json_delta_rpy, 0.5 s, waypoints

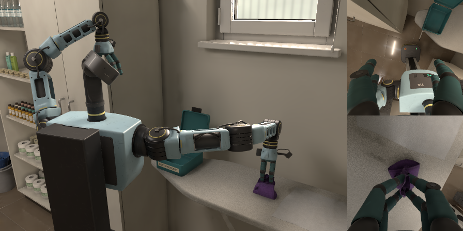R 414 -575 952, -24 0 -97, -97 -1 24, 0, tips 19 -6 132, 19 10 133, -19 7 133, -19 -10 132. L 325 128 1394, 0 0 -100, 0 -100 0, 112, tips 19 66 131, 19 -66 131, -19 -66 131, -19 66 131. Base. Camera -840 -679 1679, 87 37 -34, 38 -93 -3

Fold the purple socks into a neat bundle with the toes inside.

{"right": {"position": {"x": 11.2, "y": -3.6, "z": -16.6}, "rotation": {"roll": -0.3, "pitch": 1.2, "yaw": 1.8}, "thumb": {"thumb_x": -0.4, "thumb_y": 29.9, "thumb_z": -20.3}, "index": {"index_x": 0.0, "index_y": -43.5, "index_z": -34.7}, "middle": {"middle_x": 0.0, "middle_y": -44.3, "middle_z": -36.9}, "ring": {"ring_x": 0.0, "ring_y": 42.1, "ring_z": -33.5}}, "left": {"position": {"x": -0.9, "y": -0.1, "z": 0.3}}, "base": {"forward": -0.1, "left": -0.1, "turn_left": 0.0}}
